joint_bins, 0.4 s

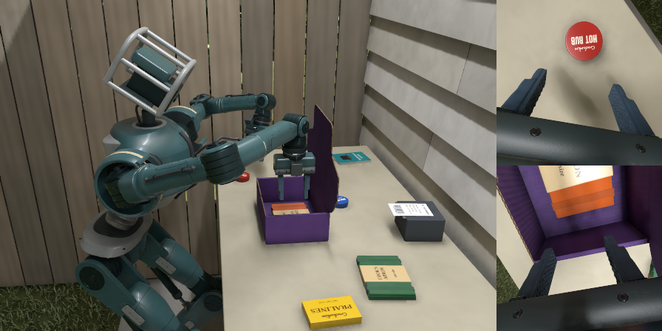R joints 113 18 -99 86 -68 90 -39, 465 -36 943, 1 0 -100, 96 27 0, 60. L joints 103 98 -91 119 112 -106 -102, 270 397 883, -19 -24 -95, -78 63 0, 78. Torso joints 252. Base. Camera 573 -1250 1547, -18 90 -39, 98 19 -1

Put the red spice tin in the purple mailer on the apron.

128 128 128 128 128 128 128 138 119 139 123 167 124 149 150 180 128 128 128 128
